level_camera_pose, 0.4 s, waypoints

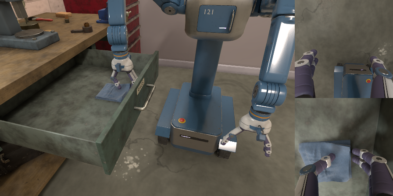R -113 437 687, 2 100 -1, 96 -2 -27, 41, tips 0 -30 145, 12 29 147, -12 28 147. L 351 546 426, -2 100 -5, -96 -1 30, 126, tips 0 75 145, 12 -74 147, -12 -74 147. Camera 1085, -2 59 81, 100 3 0
R472609422502600499596498473041t500500500i500500500m500500500 L588637357498600495404499530126t500500500i500500500m500500500

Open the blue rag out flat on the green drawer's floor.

R472610422502600499596498473024t500509500i500490500m500490500 L588637357499600497404500529126
